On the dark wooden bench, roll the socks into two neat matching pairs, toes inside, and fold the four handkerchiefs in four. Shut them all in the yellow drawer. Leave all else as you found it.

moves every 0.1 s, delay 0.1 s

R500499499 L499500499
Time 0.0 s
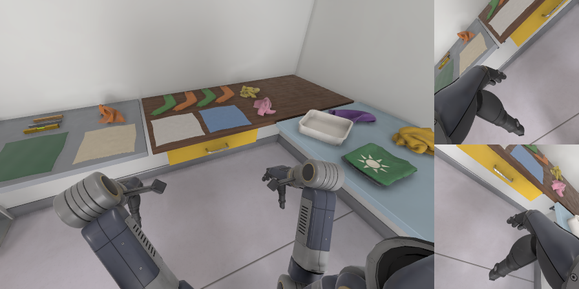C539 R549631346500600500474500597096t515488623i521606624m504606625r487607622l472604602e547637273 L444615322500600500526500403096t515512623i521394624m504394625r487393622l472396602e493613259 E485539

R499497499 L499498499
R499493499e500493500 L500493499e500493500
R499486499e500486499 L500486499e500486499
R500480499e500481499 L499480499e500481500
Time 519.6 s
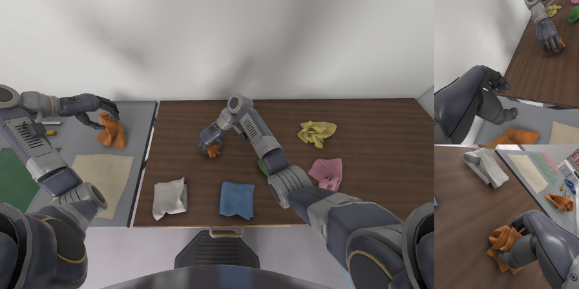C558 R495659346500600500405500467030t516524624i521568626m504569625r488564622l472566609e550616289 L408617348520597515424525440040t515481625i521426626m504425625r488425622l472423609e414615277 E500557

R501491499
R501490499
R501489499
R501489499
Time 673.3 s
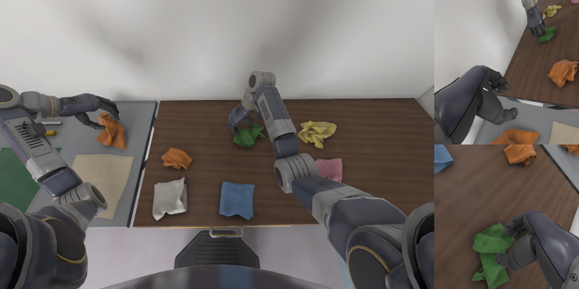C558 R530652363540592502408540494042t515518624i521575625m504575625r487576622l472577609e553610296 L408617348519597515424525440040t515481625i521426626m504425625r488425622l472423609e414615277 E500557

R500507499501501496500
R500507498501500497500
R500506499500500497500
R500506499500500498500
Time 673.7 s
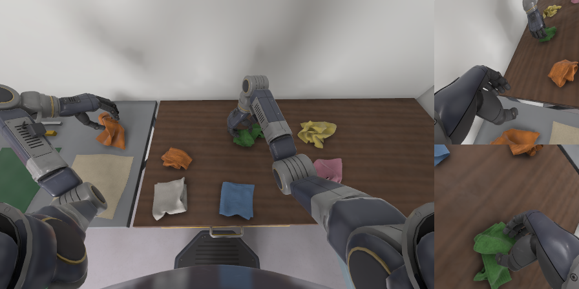C558 R530655363545589502411545496042t515518624i521575625m504575625r487576622l472577609e552610296 L408617348519597515424525440040t515481625i521426626m504425625r488425622l472423609e414615277 E500557

R500505499500500498500
R500505498
R500504499501500499500
R501504499501500499500
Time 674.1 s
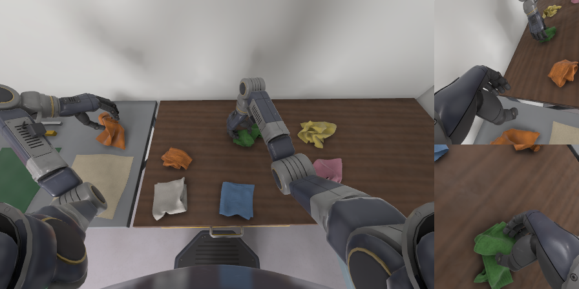C558 R529657363547588502412547496042t515518624i521575625m504575625r487576622l472577609e551610295 L408617348519597515424525440040t515481625i521426626m504425625r488425622l472423609e414615277 E500557

hold
hold
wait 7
R500500499
hold
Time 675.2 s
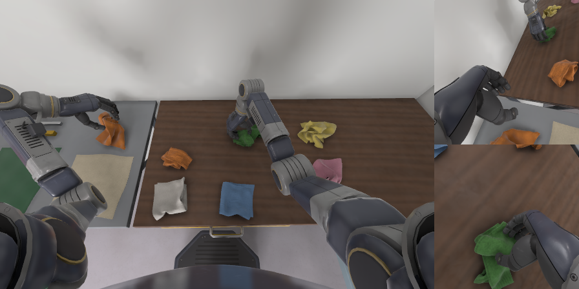C558 R529658363548588502412548496042t515518624i521575625m504575625r487576622l472577609e551610295 L408617348519597515424525440040t515481625i521426626m504425625r488425622l472423609e414615277 E500557

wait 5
R500499498500499500500
R498500498
R497500497500499500500
R497499497500499500500
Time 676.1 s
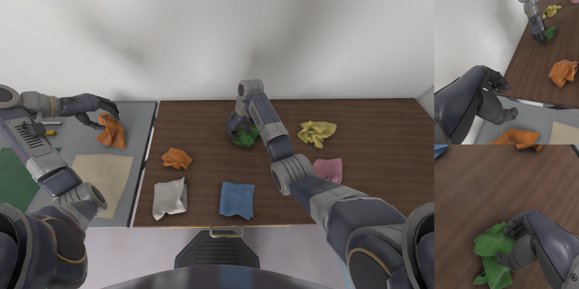C558 R528658363548588503412548495042t515518624i521575625m504575625r487576622l472577609e551610295 L408617348519597515424525440040t515481625i521426626m504425625r488425622l472423609e414615277 E500557

R496500497500498500500
R495500497500498500500
R494500497500498500500
R493500496500498500500
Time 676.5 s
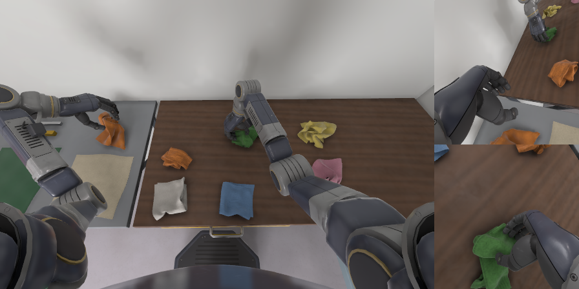C558 R526658362548588504413548493042t515518624i521575625m504575625r487576622l472577609e550611295 L408617348519597515424525440040t515481625i521426626m504425625r488425622l472423609e414615277 E500557

R493500496500498500500
R493499496500498500500
R492499496500497500500
R492500495500497500500
